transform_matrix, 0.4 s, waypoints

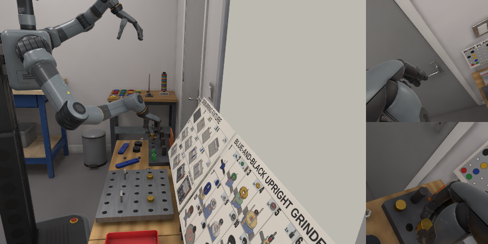R 572 -160 901, 1 -1 -100, 98 18 0, 16, tips 17 32 123, 25 64 124, 6 64 124, -13 40 59. L 513 34 1384, 0 0 -100, -100 0 0, 96, tips 17 13 122, 29 -106 123, 6 -107 125, -18 -107 121. Base. Camera 159 -1385 1412, 41 85 -32, 91 -42 4
right matrix: -0.177 0.984 0.005 0.572 0.984 0.177 -0.007 -0.160 -0.008 0.004 -1.000 0.901; gripper: 0.016; thumb: 0.017 0.032 0.123; index: 0.025 0.064 0.124; middle: 0.006 0.064 0.124; ring: -0.013 0.040 0.059
left matrix: -0.001 -1.000 -0.001 0.513 -1.000 0.001 -0.001 0.034 0.001 0.001 -1.000 1.384; gripper: 0.096; thumb: 0.017 0.013 0.122; index: 0.029 -0.106 0.123; middle: 0.006 -0.107 0.125; ring: -0.018 -0.107 0.121
base: 0.000 0.000 0.000

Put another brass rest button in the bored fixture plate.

right matrix: 0.066 0.998 0.005 0.519 0.998 -0.066 -0.008 -0.248 -0.007 0.006 -1.000 0.915; gripper: 0.001; thumb: 0.018 0.046 0.119; index: 0.024 0.056 0.122; middle: 0.006 0.057 0.121; ring: -0.013 0.042 0.056
left matrix: -0.001 -1.000 0.002 0.512 -1.000 0.001 0.000 0.033 0.000 -0.002 -1.000 1.384
